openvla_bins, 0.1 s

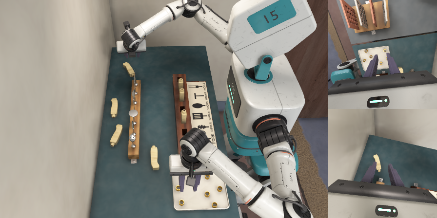R -155 -268 1499, -7 9 99, 99 -8 8, 44. L 81 259 1005, 0 66 75, -100 2 -2, 32. Base. Camera 1106, 0 -66 -75

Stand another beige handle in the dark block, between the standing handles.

122 132 146 128 118 115 87 128 128 128 128 128 128 64 128 128 128
